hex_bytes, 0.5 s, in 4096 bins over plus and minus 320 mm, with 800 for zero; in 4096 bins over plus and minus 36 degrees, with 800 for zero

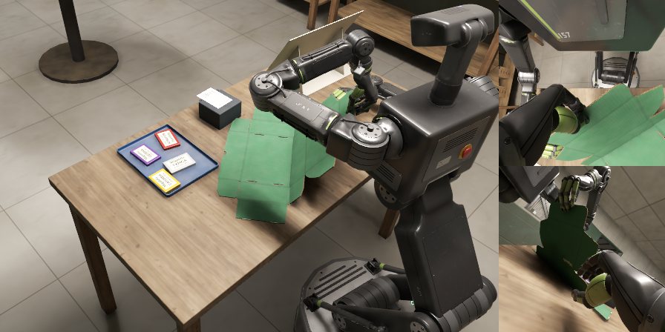R 371 1050 1396, -61 59 -53, -45 -81 -38, 30, tips 15 24 125, 21 69 126, 4 69 125, -12 70 121, -28 72 109. L 357 877 1184, -39 92 7, -90 -39 17, 0, tips 16 -40 124, 22 -52 126, 5 -52 124, -12 -51 122, -28 -51 109. Base. Camera 1921, 3 69 72, 100 -5 0

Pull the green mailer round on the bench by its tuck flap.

8208147FD8057F87F4B0B8008008008008008008008008008008008008008008008217EF7ED7F87F57FBFFF8008008008008008008008008008008008008008008005467D297D
